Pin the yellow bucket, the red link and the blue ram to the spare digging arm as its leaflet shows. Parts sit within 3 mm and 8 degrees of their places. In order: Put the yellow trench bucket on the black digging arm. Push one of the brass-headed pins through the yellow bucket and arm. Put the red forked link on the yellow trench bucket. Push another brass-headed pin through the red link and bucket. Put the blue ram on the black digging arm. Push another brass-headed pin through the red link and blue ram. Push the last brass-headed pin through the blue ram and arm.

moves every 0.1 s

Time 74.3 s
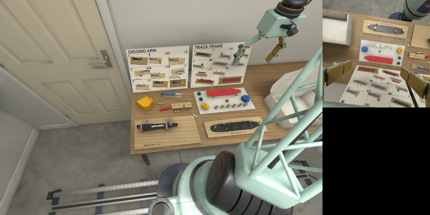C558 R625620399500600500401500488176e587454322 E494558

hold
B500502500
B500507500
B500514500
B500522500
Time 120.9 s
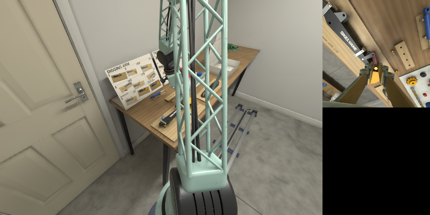C542 R536645434532595506483499599018e517466366 E451542

R494492504498498499500
R488488509496495499514
R475490520493491499500
R464495530489487500500
R455501537487485501500
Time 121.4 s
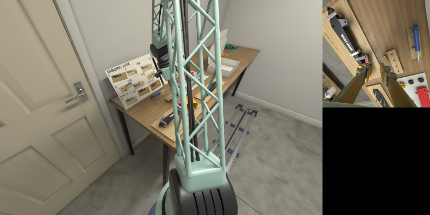C542 R524641444532595500469511594032e512468368 E451542

R453503539486484503500
R452503539486483505500
R451505540487483507500
R453505538488484510500
R457507536489485511500
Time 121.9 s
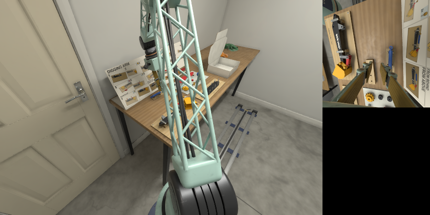C542 R499642463525596484442528576032e501484386 E451542

R468510527492489509500
R479512517496493507500
R491509508499496504500
R498505503
R500503500
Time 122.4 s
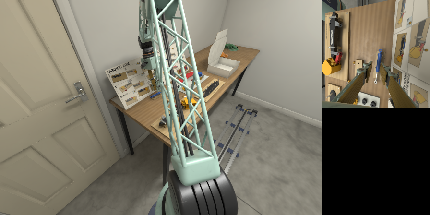C542 R491645470520596480433529568032e497494395 E451542

hold
hold
hold
hold
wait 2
R500502500501500501492
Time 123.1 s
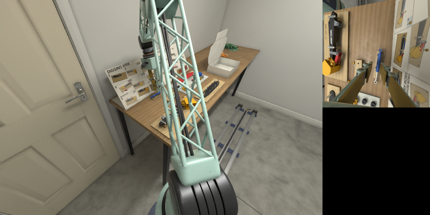C542 R491646470520596481433528568032e498493395 E451542

R500504500502501502500
R501511499504501505500
R501517500507501507500
R502518499506500506500
R500513499504500504500
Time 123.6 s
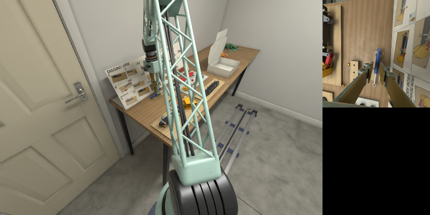C542 R492652470512598487432518571024e501491394 E451542

R500508500
R501504500
hold
hold
R500499500500500500476
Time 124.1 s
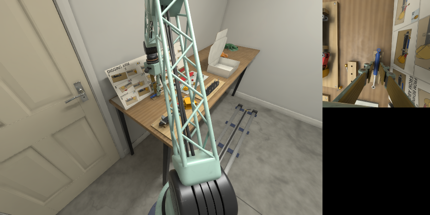C542 R492654469511599489431515571024e502491394 E451542

hold
hold
hold
hold
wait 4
R500498499
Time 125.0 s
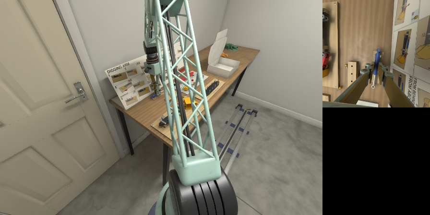C542 R492654469511599489431515571016e502491394 E451542

R502494491
R504489481
R507489466
R509491455499500500500
R511493447
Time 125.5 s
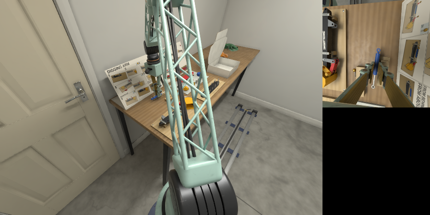C542 R495650457510599490431514571016e504482385 E451542

R512493445
R512493444
R511493445497499500500
R511494445
R511495446
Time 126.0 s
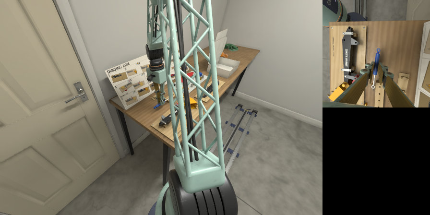C542 R501647428510599490430514570016e507468368 E451542

R511498451
R509501460498500500500
R507506475
R506508489
R506507499
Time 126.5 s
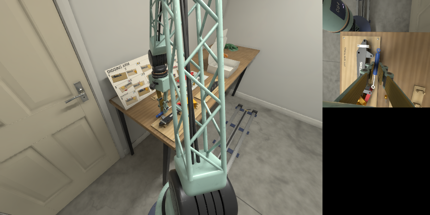C542 R505648411510599490430514570016e510463361 E451542

R505504501
R503501501
R501500501501500499500
hold
hold
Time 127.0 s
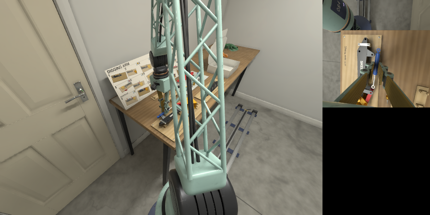C542 R507650411510599489430515570016e510464362 E451542

hold
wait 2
R501500500
R502500501500500501500
R504500502
R506499503
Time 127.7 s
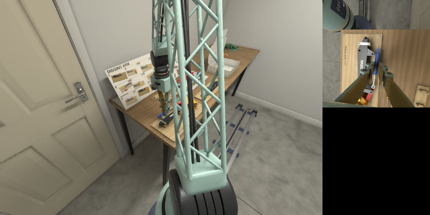C542 R508650412510599489430515570016e511464362 E451542

R507499503500499500500
R507500503
R507500503500498500500
R507500501500496499500
R507500499500494500500
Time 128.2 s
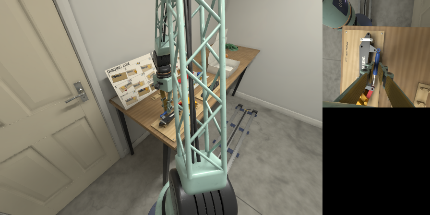C542 R511650413510599490428514568016e513464363 E451542

R506500496500493499500
R504500498500495500500
R501500499500497500500
hold
hold
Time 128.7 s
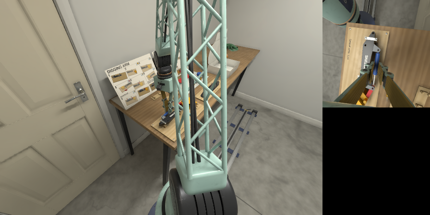C542 R513650412511599491423514562016e513464362 E451542

hold
hold
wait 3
R500500500500500500510
R500500500500500500504
hold
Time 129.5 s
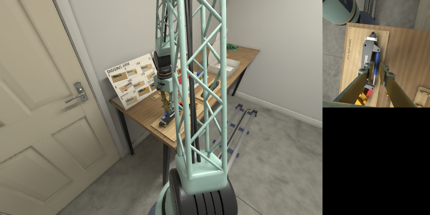C542 R513650412511599491423514562020e513464362 E451542

hold
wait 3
R500499500
R500496501
R500490503500503500500
R501486508501509500512
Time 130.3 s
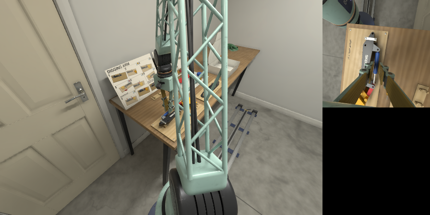C542 R513648413511599490424514563020e514463361 E451542

R504487518503522500500
R508492528505534500500
R512497534506543500500
R513500537506548500500
R514501540507550501500
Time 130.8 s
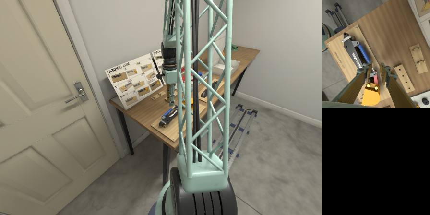C542 R517644427506600493476508597032e519464364 E451542

R514502540507550501500
R514502538506548501500
R513505535506544501500
R510509526505532501500
R506509516504519501500
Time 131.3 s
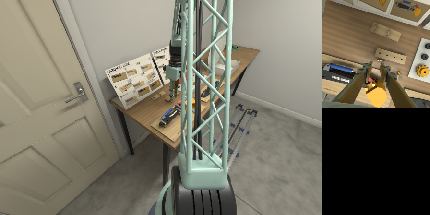C542 R523646445500600498553501585032e525470372 E451542

R502507507503509500500
R500504502
hold
R500500500
hold
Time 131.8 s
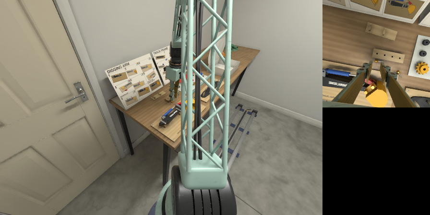C542 R524648447500600501560500580032e525471374 E451542

hold
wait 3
R500502500499500500488
R500505500
R500511500
R500516499
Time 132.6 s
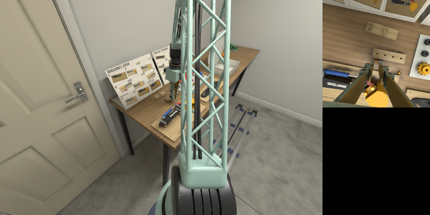C542 R524650447500600500560500580020e525472375 E451542

R500517500
R500515500
R500508500
R500503500
R500500500
R500500500500500500480
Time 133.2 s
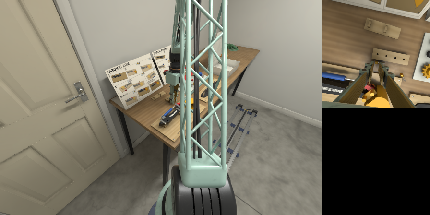C542 R524656447500600500560500580020e525475379 E451542

hold
hold
hold
hold
hold
R499500499
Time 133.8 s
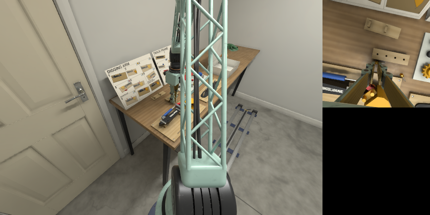C542 R524656447500600500560500580010e525475379 E451542

R497499497
R491498489
R484497481
R481498477
R482501479
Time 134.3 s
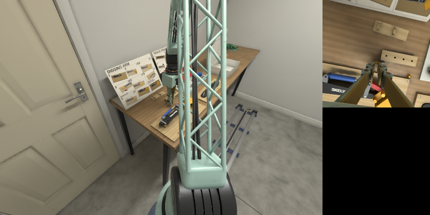C542 R518656439501600501560499580010e522472375 E451542

R488503487499500501500
R495502494
hold
hold
hold
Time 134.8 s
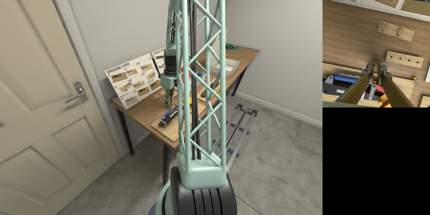C542 R515656436500600500560500580010e520472374 E451542

hold
hold
hold
R499500500
R499500499
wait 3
R500500501500500500511
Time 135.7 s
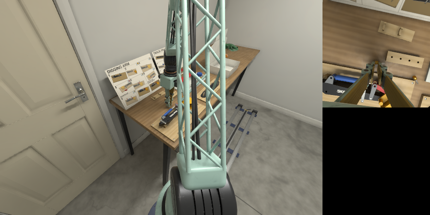C542 R515656436500600500560500580010e520471374 E451542

hold
R500500500
hold
hold
hold
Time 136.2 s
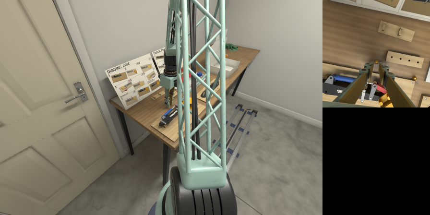C542 R515656436500600500560500580022e520472374 E451542

hold
R500499500
R500497500500499500500
R499492500500494499500
R498488500501486499510
R497488499501473497500
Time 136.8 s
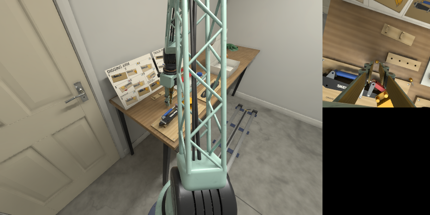C542 R515653436500600501552499585023e520470372 E451542

R497490498502462496500
R495493499502455495500
R495493498502452495500
R494495499501451494500
R495495498500452493500
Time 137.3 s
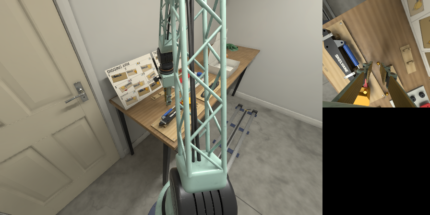C542 R512649435507600507466495594032e516466366 E451542

R495495499500454493500
R495497499500458494500
R497501499500469496500
R498506499500481497500
R499506500500492499500
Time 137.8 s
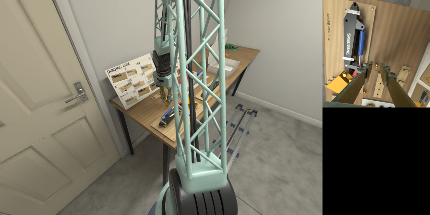C542 R511649435509599512421500561032e513465364 E451542

R499503500500498500500
hold
hold
hold
hold
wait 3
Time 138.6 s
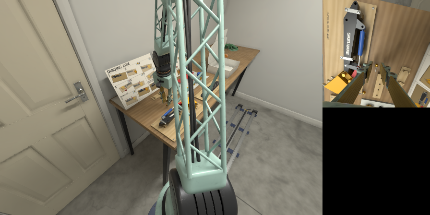C542 R510650435509599512420500560032e513465364 E451542

R500502500500500500491
R499505500500501500500
R499512501500502500500
R498517501500502499500
R498518501500502499500
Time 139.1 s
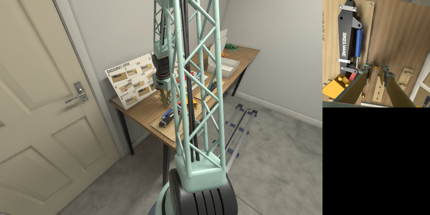C542 R510655435510599512421501562023e512468368 E451542

R499513500
R500507500
R500504500
hold
hold
hold
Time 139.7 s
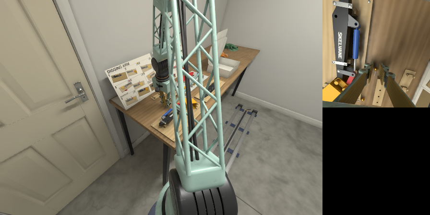C542 R510658435510599512422501562023e510470371 E451542

R500500499500500500477
hold
R500500500
hold
hold
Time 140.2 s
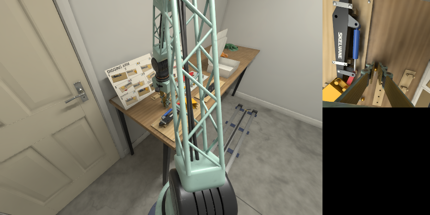C542 R510658435510599512422501562012e511470371 E451542

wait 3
R500499500
R501497500500498500500
R502492499498492497500
R503487497495484493500
R505484496491473487500
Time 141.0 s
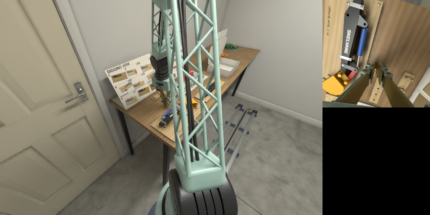C542 R511654434514598510413508548012e510469369 E451542

R508484495488463482500
R509485495486458478500
R509485494484457476500
R508485495483457474500
R509486495481458473500
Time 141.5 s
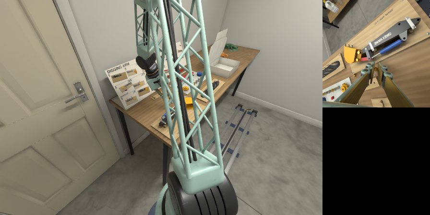C542 R515647431541591506411541478012e499470368 E451542

R509486495480460472500
R508486495479461471500
R508486495478462469500
R508487495477463468500
R508487496476465467500
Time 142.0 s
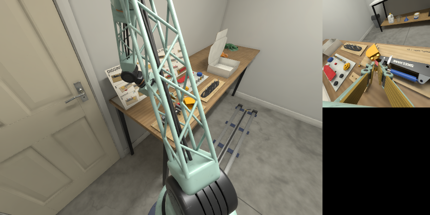C542 R520640428575563518483545413012e481477370 E451542

R507486495476467467500
R506488496476469467500
R506490496478473469500
R504497498484481475500
R502502499490488484500
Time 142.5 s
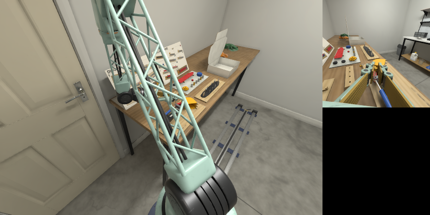C542 R523635427586533539540505408012e463489376 E451542

R501505500495495492500
R501503499498499497500
hold
hold
hold
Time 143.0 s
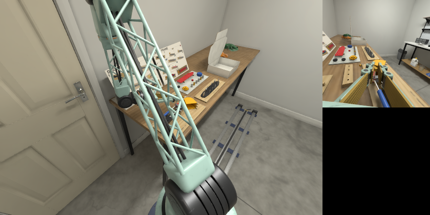C542 R523636426586530540542500409012e460494379 E451542

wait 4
R500501500
R500502500
R500503501
R500505501
R500508500
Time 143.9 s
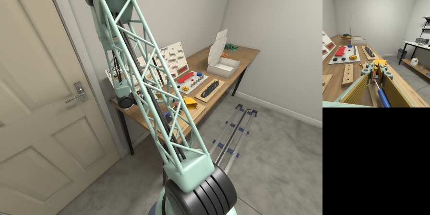C542 R524637427586530540542500409012e459495379 E451542

R500510500500499500500
R500511500
R500512500
R500512500
R500511500
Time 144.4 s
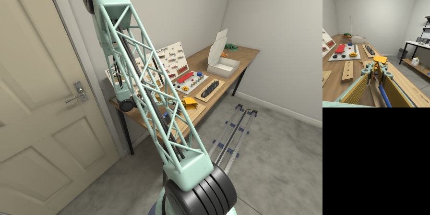C542 R523643427586530541543500410012e456500383 E451542

R500508500
R500505500
hold
hold
hold
R500502500500500501510
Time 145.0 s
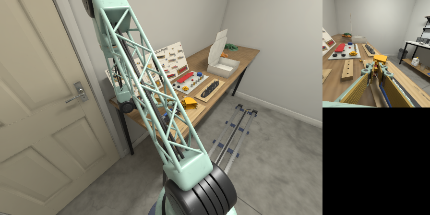C542 R523645427586529541543500410012e455503385 E451542

R500502500500500501506
hold
hold
hold
hold
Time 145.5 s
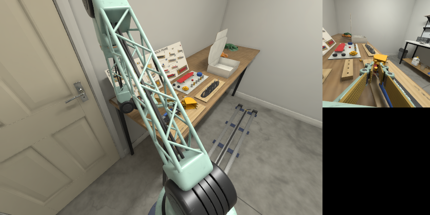C542 R523646426586530541543501410018e456503385 E451542

R500498500
R500496500
R501489501500501500500
R502482503501504502514
R505482508505511508500
